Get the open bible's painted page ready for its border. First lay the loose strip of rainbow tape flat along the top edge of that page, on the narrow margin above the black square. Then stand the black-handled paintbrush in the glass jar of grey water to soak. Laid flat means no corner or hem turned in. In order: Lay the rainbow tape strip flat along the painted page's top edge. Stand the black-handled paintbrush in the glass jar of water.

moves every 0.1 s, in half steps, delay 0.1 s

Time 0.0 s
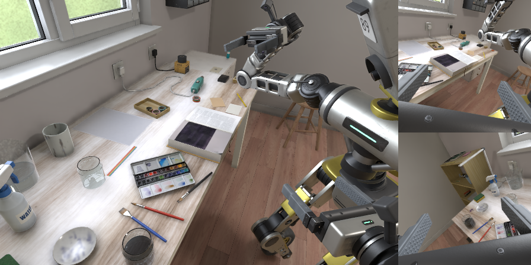C537 R531548413421518441445525580110e559597485 L560585327477516596597503522110e620631272

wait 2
R496500499500498498500
R488498500500496498500
R480498500501494496500e493504493
R472498499503492494500e491502492
R466498497503490493500e489500492
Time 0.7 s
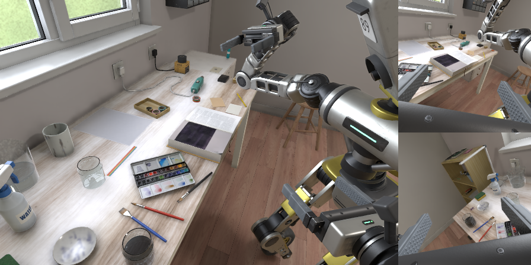C537 R528548413424520438443526578110e558598484 L560585327477516596597503522110e620631272

R458500498502486490500e490502490
R448502496502484490500e486504487
R438506494504484491500e483504484
R428512492504484491500e481504482
R420520491502482488500
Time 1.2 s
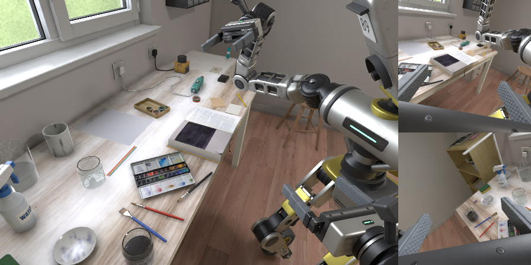C537 R514548412435529429435528571110e555598481 L560585327477516596597503522110e620631272

R414530490502482488500
R409540488504482491500e479500480
R403550485503484493500e481502480
R401560485505486493500e480500478
R401572485505488493500e478498475
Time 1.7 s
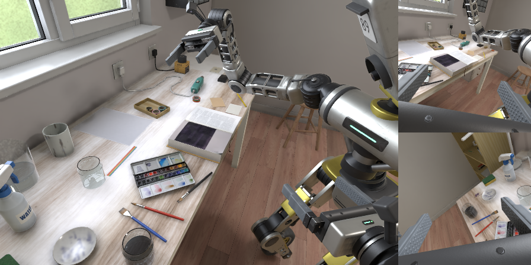C537 R489559408452537421427533560110e549599475 L560585327477516596597503522110e620631272

R401582487507490493500e479500473
R404594492509492496500e477496473
R411600495511494498500e480496476
R418604501513496498500e484494479
R423606508514498501500e480492476
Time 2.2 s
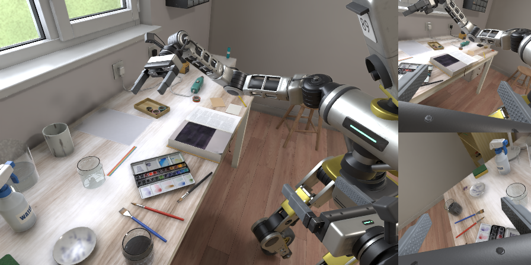C537 R464583405461546420423532555110e543598468 L560585327477516596597503522110e620631272

R432606515518498501500e483492474
R441604523520500502500e484490477
R447596531520502504500e486490479
R454588538521502506500e487490481
R464578540521502506500e489492484
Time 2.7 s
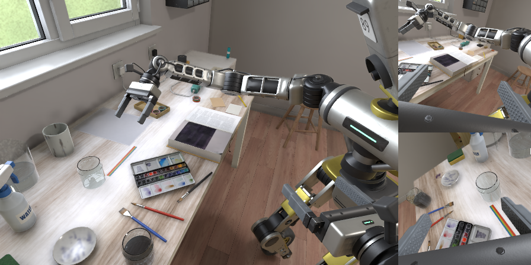C537 R447611411461558428422521559110e539596461 L560585327477516596597503522110e620631272

R469568543521502506500e491492484
R475558544520502504500e489492482
R479546543520502504500e491492484
R485536538517502505500e495494493
R488528530513502505500e497494495
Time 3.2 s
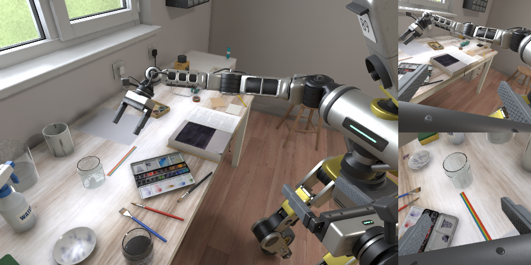C537 R440627422457568440422506562110e536594456 L560585327477516596597503522110e620631272

R491520525510502502500
R495512515506500501500
R498504508
hold
hold
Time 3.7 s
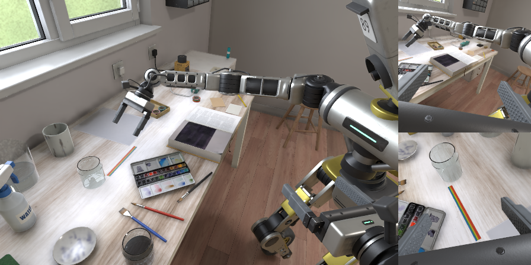C537 R438631427456571445422500563110e535593455 L560585327477516596597503522110e620631272

hold
R500504500 L500504500
R500518500e502518502 L500518500e500518500
R500534500e502536502 L500534500e498534500
R500548500e502546502 L500546500e500546500
R500554500e500548500 L500552500e506548503
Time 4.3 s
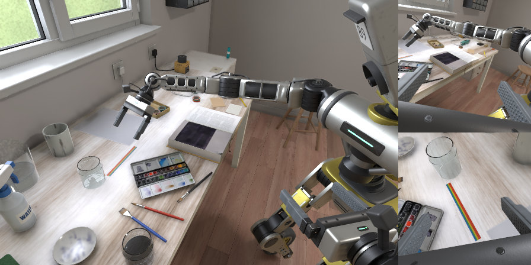C537 R438636427456571445422500563110e535596455 L560590327477516596597503522110e620635272

R500550500e500546500 L500550500e506546503
R500544500e500542500 L500544500e502542500
R500540500e500540500 L500540500e498540500
R500538502e500540500 L500540500e498540500
R500536500e500540502 L500536500e496538499
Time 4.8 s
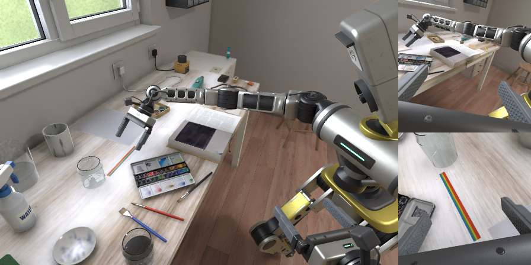C537 R439649427456571445422500563110e535608455 L560603327477516596597503522110e621647272

R500526500e500534502 L500526500e493532497
hold
R500500500
hold
hold
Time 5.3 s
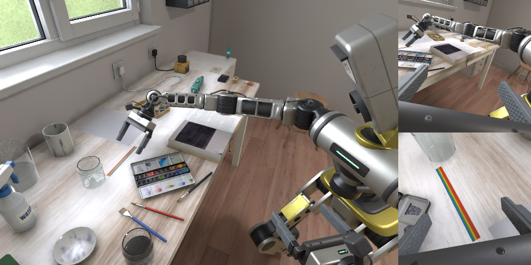C537 R439653427456571445422500563110e535615455 L561607327477516596597503522110e619653272

hold
R500506498500498500472
R503510496500496500460
R503512494500496500460
R503512494500496500460
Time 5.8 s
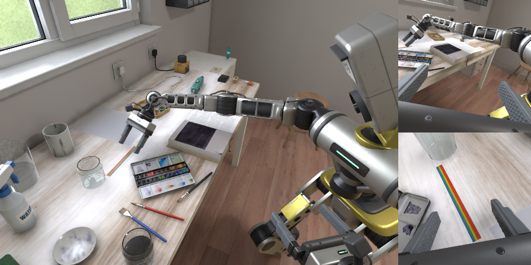C537 R439654427457571444421500561070e535615455 L560607327477516596597503522110e620653272

R503512494500496500460
R503514496500496500460
R502518498500496500489
R500518498
R500512500
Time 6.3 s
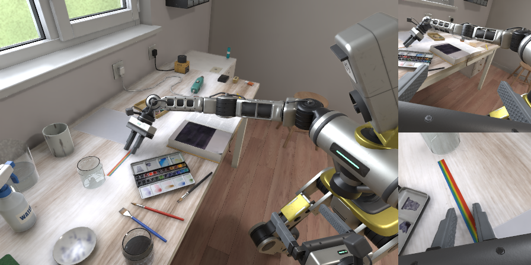C537 R440658425459571442419500558026e534616453 L560607327477516596597503522110e620653272

hold
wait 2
R500506500502500498474
hold
hold
R498506500500500500500
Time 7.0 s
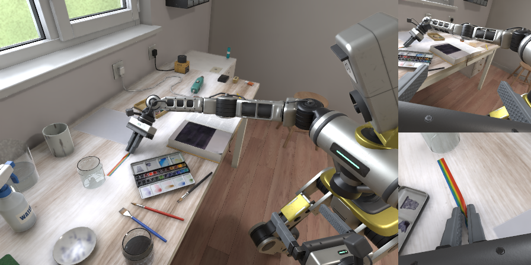C537 R440659426459571443419500558001e534617452 L561607327477516596597503522110e620653272

hold
hold
R498492498
R500476498
R501454496
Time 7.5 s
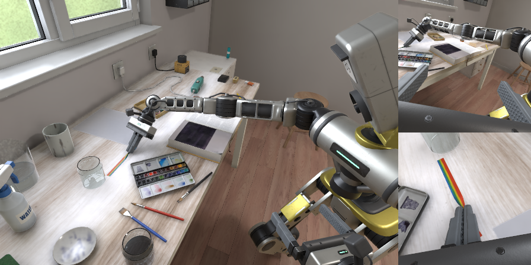C537 R440658426459571442419500558001e534616452 L560607327477516596597503522110e620653272

R502440498 L499500504500500500493
R503428496 L496502522500498500500
R503420496 L490504543502496500488
R503416496 L484508564502494500500
R504416499 L481510580502492500488
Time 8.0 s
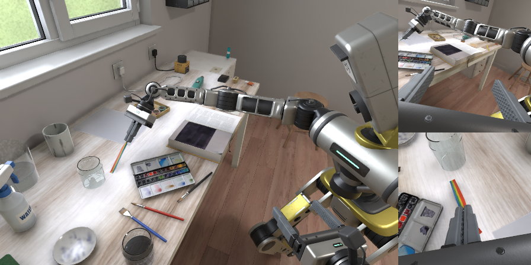C537 R440641424459571443419500558001e535610455 L559607332476515596597503524091e619654273

R514418503 L481510586502492500500
R525422509 L479510586502492498488
R541436522500498500500 L479510586502490498500
R553452533 L479510586502490500487e471516543
R563472541498496500500 L479510586504492501500
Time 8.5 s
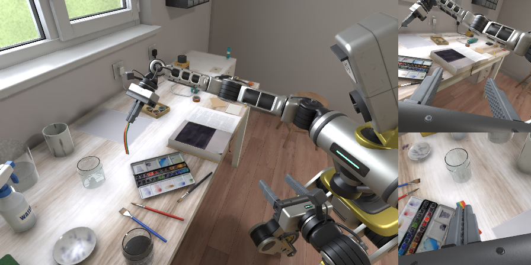C537 R445620427459571443419500558001e537602461 L554610354469514594595502531067e612657281

R569488544 L479510586504492501488
R571498546500496500500 L479510586502492500500
R571500546500494500500 L479510586502490500488
R571504546 L479512586502490500500
R570504548498496498500 L480512584502492498488
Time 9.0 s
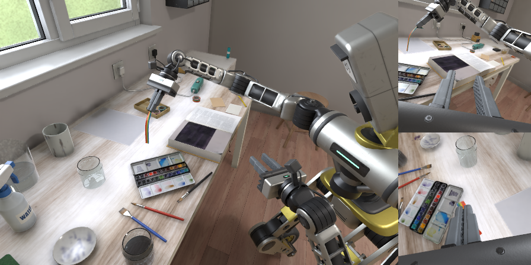C537 R464616439460571441417499556001e552605480 L548613378462511592592502538030e604661294

R569502546500496498500 L478510583502492498500
R565502543500496500500 L479510586502490500490
R558502538500496500500 L480510584502490500500
R547502533 L481512580502492498494
R534504523 L484510564502494498500
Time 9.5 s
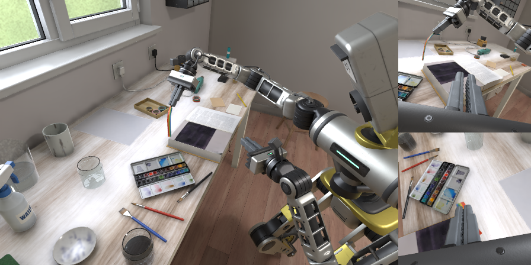C537 R481617451462571440415500553001e569604493 L543616401455509589589501545006e598662312

R525502517500498500500 L489508547500496500500
R513500509 L493504525
L498502508500498500500
hold
hold
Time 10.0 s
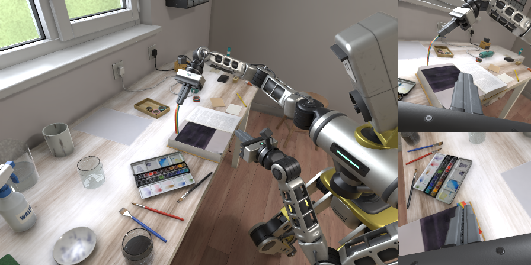C537 R487617455463571440415499552001e575602495 L540617412452509587587500548000e597663322

hold
hold
hold
hold
R496502497500504500500 L494514511494500497500
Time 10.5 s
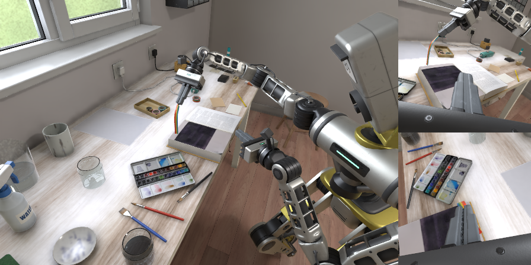C537 R487617455463571440415500552001e575602495 L540617412452509587587500549000e597663322

R493506497500508500500 L488530522487500493500
R491510496500510500500 L481544535478500488500e468472506
R491510494500512500500 L475556544472500484500e449454498
R491508496500510500500 L472564548470500484500e443440497
R492508498500508500500 L474566548469500482500e444432504
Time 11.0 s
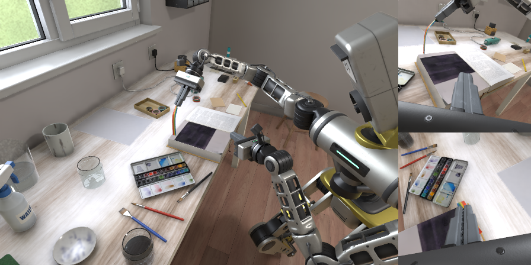C537 R485619454458571443419500558001e576602496 L536626419453525585587500548000e591657323

R496510499500506500500 L475566546469500482500e448428514
R500512502 L476564542470500484500e455428522
R500512502 L479552533476500487500e467440522
R502512502 L485542524483500491500e481462523
L493534513491500496500
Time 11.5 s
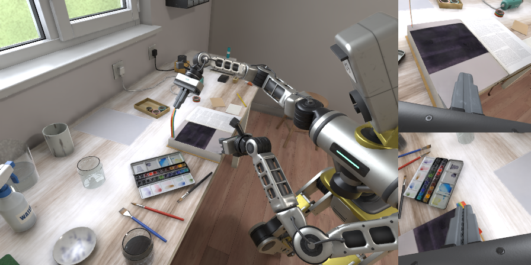C537 R484622454456571445421500562001e577602496 L529643430459553574587500548000e578639327

R500502500 L499526506496500499500
L500516502
hold
hold
hold
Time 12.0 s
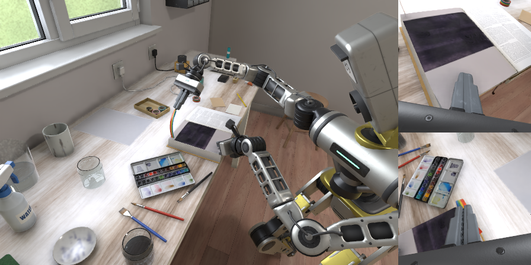C537 R484623454456571445421500562001e577602496 L528648433460557572588500548000e578638329

R498490500
R496484497
R495486495
R493494495
R494502497
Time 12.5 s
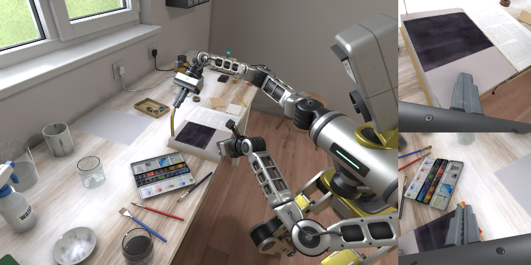C537 R483620453456571445421500562001e576602496 L529648433460557572588500548000e578638329

R496510497
R498514500
R500512502
R502508502
hold
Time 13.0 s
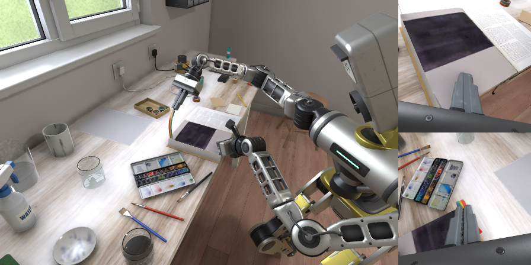C537 R483622453456571445421500562001e576603495 L529648433460557572588500548000e578638329

hold
hold
R504504511500502500500
R510510524
R513514529
R513516527
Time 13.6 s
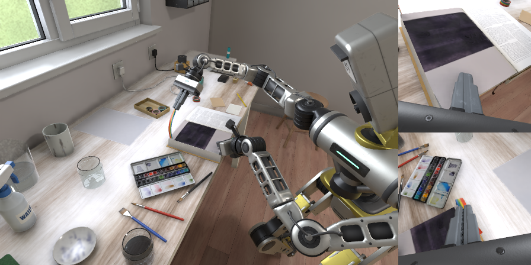C537 R484624455456571445422500562001e578602496 L529648433460557572588500548000e578638329

R515518525500502500500
R517520526
R521530527502502498500
R523538529505502497500
R521544528509502496500
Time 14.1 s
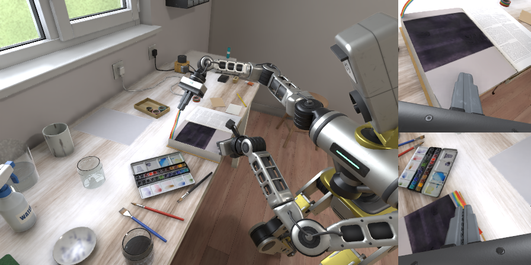C537 R489629462455571446423499563001e585600498 L528648433460557572588500548000e578638329

R517548526511502494500e516500503
R514552523513500494500e510502502
R509554518513500494500e504500501
R506548513513502494500e500498500
R503540507511502494500
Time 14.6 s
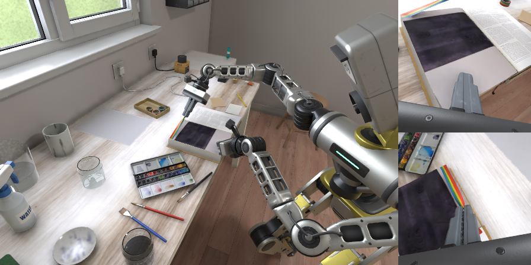C537 R493642469458578454423496564001e588599499 L529648433460557572588500548000e578638329

R501524504
hold
hold
hold
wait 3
R500504500
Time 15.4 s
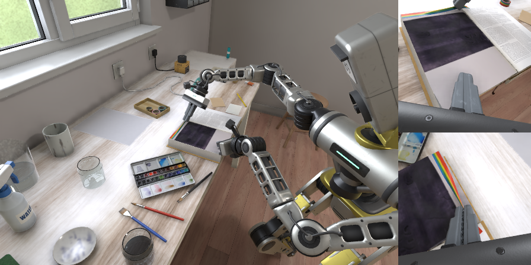C537 R493648470460581458424495564001e588599499 L528648433460557572588500548000e578638329

R500508500500500500513
hold
hold
hold
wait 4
R502494502
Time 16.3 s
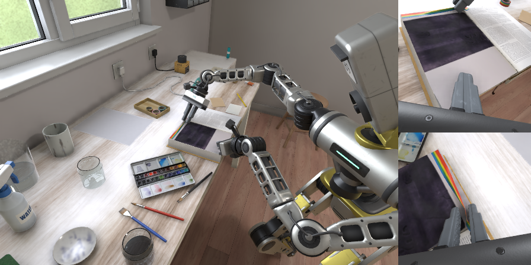C537 R493649470460581458424495564014e588599499 L529648433460557572588500548000e578638329

R505488507500500500505
R505482505
R504480503500500500506
R500474500
R498472498
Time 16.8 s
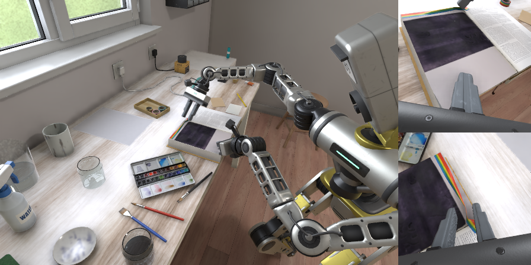C537 R494645471459581458424495564026e589599499 L528648433460557572588500548000e578638329

R499482496
hold
hold
hold
R491502484496494501496
R482504466491488504487
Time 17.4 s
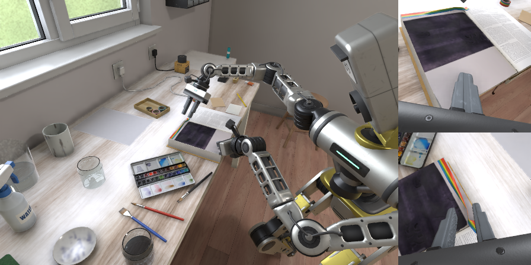C537 R494641470459581458424495564026e589599499 L529648433460557572588500548000e578638329

R474508446485482505500
R469510431480478506494
R464510422478474508500
R464510424478474510495
R468516433482480507500
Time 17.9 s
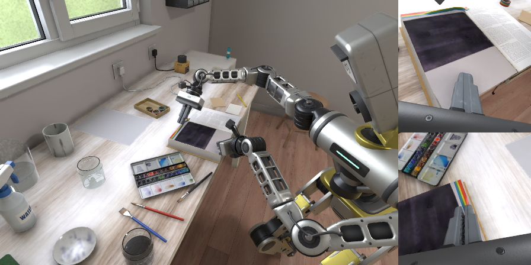C537 R487643455465572440414499550003e579603497 L529648433460557572588500548000e578638329

R474524444489486504500
R486526469495492503500
R499522496498498502500
R512512525
R518504544
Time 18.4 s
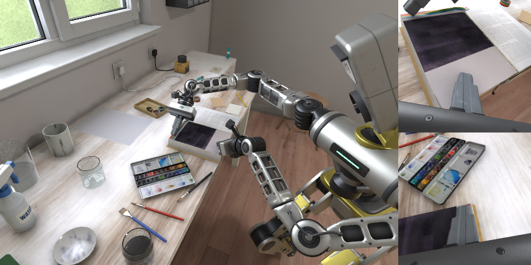C537 R482649443469564430408500540000e570606493 L528648433460557572588500548000e578638329

R524504556
R524504556
R524504554
R523504551 L498502498
R520504543 L501486496
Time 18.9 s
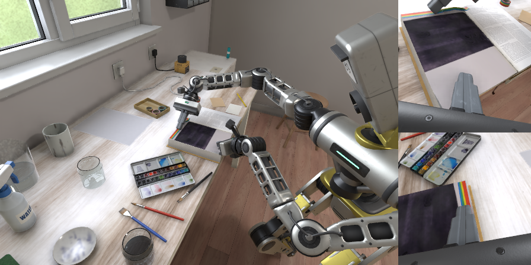C537 R487649456469564429408500540000e576604496 L529648432460557572588500548000e578638329

R514504533 L501466494502500500500e490478488
R514504531 L509446483513500507500e489480463
R514504531 L518440469520500512500e498502445
R515504529 L524440460526500513500e512524439
R513502529 L524442458530500514500
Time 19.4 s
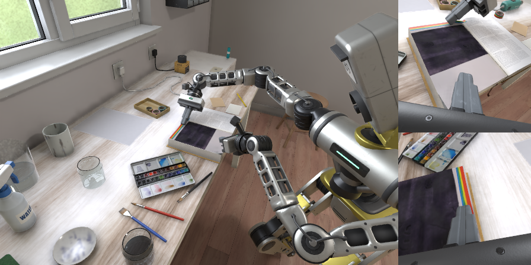C537 R491649464469563429408500540000e580602497 L531639428457549576587500549000e576635322

R511492527 L523444456530500516500
R508480520 L525444456530502516500e533546457
R507470518 L524446458528502516500e535546466
R510472520 L522452459526500515500e532538470
R507484516 L516464469518500512500
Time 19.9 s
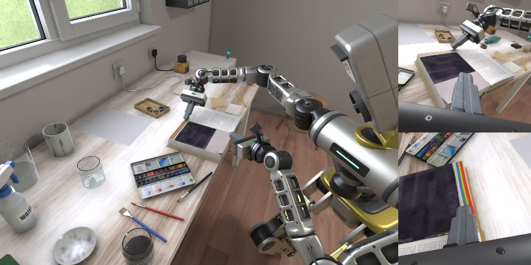C537 R494645471469564430408500540000e582601498 L537623416453521586588500548000e584646309

R503494507 L512476480513500507500
L506488491507500503500
R500500500
hold
hold
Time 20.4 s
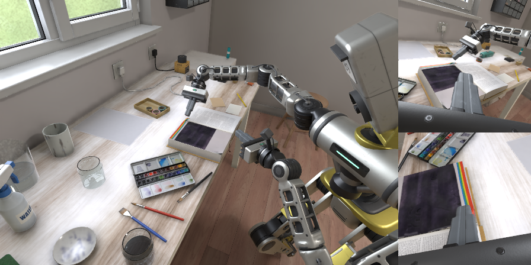C537 R495643473469564430408500540000e583601498 L540617411452508587587500549000e588650306

hold
R501510504
R502520511
R500524510
R499520504
R500518500
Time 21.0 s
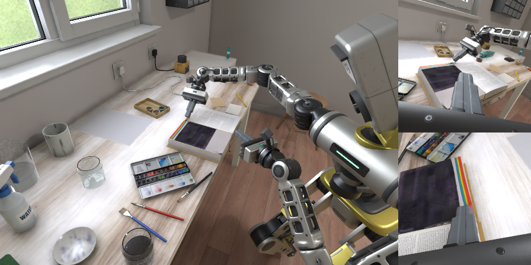C537 R495646474469564430408500540000e582601498 L540617411452509587587500548000e588650306

R502518500
R500512500
R502506502
R504502509 L500500500
R509498518
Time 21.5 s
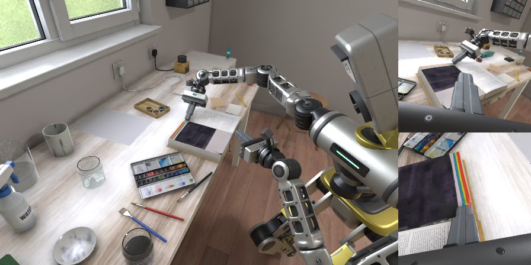C537 R495649474469564429408500540000e582601497 L540617411452509587587500548000e588650306

R510498522
R508498522
R502490509
R496482491
R490482476
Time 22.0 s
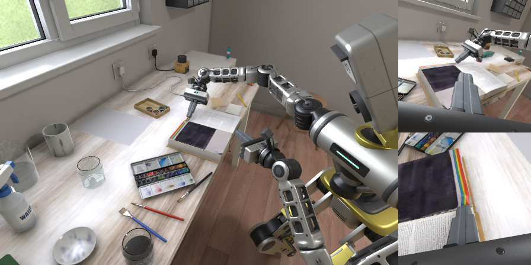C537 R497648478469564430408500540000e582601498 L540617411452509587587500548000e588650306

R487488471
R490494480
hold
R500500500
hold
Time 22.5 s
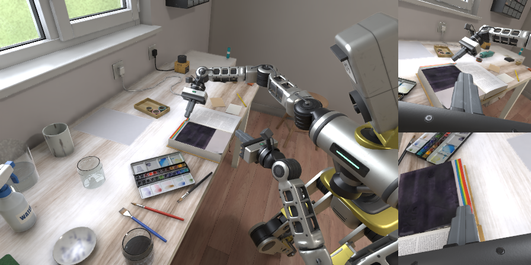C537 R495645473469564430408500540000e582601498 L540617411452509587587500548000e588650306

R500502498
R496504489
R491508482
R491510482
R494512491
R497514495
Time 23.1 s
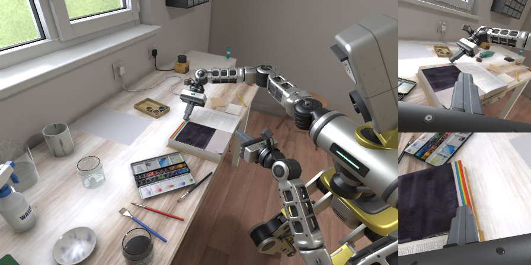C537 R493647470469564430408500540000e581601497 L540617411452509587587500548000e588650306

R500514500
hold
R500502500
R502488498
R503472496500500500510
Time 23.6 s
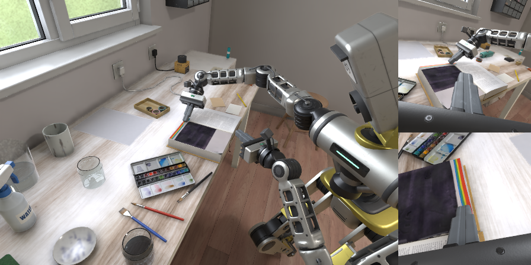C537 R493648470469564430408500540000e580602497 L540617411452509587587500548000e588650306

R507460495e515500505
R509462494
R507476495
hold
hold
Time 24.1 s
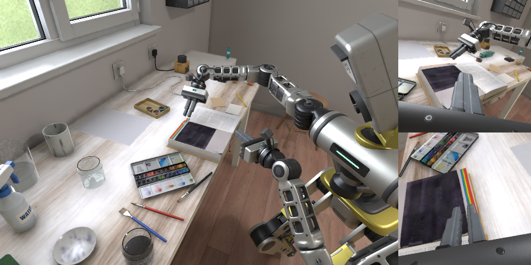C537 R495640468469564430408500540010e583601498 L540617411452509587587500548000e588650306

hold
R503486486502502498500 L504498480500502500500
R508470469505504497500 L510494459498504500500
R514454448507506495500 L515490432498506500500
R517446432509510494504 L520490416498508500500
R520448416509510494500 L523490405498510500500e535456391
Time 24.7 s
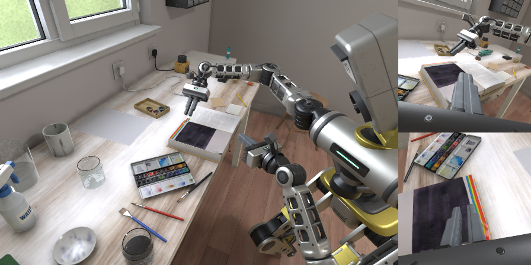C537 R496635462469567433410501543010e586600498 L542616403454510588589500546000e589648296

R521458410509512494507 L525488403498510500500e546448389
R523474405509512494500 L523488401498510502500
R525484401509510494506 L523488401498510502500
R526496399509510494500 L521488404496510499500
R525504401510512492504 L521490414496508499500
